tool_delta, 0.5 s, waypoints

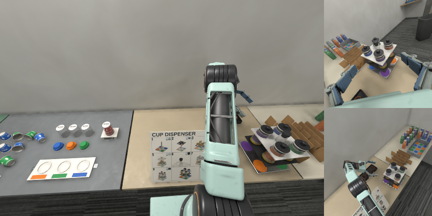R 481 485 499, 69 44 -58, -65 1 -76, 138. Base. Camera 774, 0 69 72, 100 0 0

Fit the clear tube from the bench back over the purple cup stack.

done
